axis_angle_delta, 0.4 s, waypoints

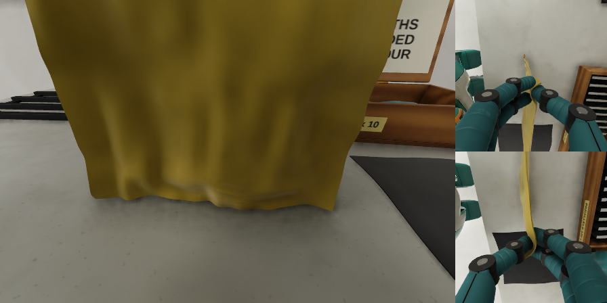R 353 -55 257, 0 0 -100, 100 0 0, 0, tips 0 -6 146, 12 5 147, -12 3 148. L 348 174 263, 1 0 -100, 100 0 1, 0, tips 0 8 146, 12 -3 147, -12 -6 147. Base. Head 8 30. Camera 194 13 154, 86 12 -50, 14 -99 0

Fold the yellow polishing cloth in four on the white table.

right position: 3.0 0.4 -3.0; gripper: 0.0; thumb: 0.0 1.2 -0.6; index: 0.0 -0.8 -0.4; middle: 0.0 -1.0 -0.4
left position: 3.0 0.4 -3.0; thumb: 0.0 -1.1 -0.5; index: 0.0 0.9 -0.4; middle: 0.0 0.9 -0.4
base: 0.0 0.0 0.0
